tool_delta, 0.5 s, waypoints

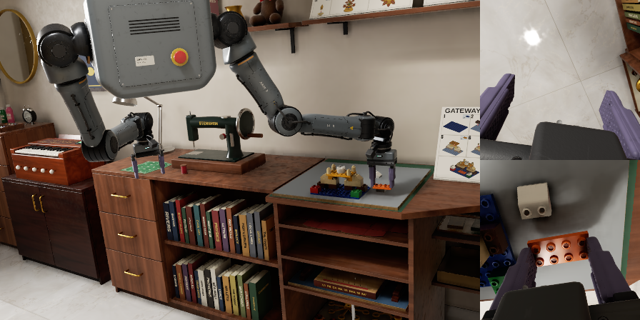R 464 547 1623, 0 100 1, 86 0 -51, 56. L -407 478 1809, 0 100 0, 93 0 36, 94. Base. Camera 1367, -2 25 97, 100 9 0

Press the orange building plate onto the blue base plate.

R478427432500499502490 L500500500 B500500500
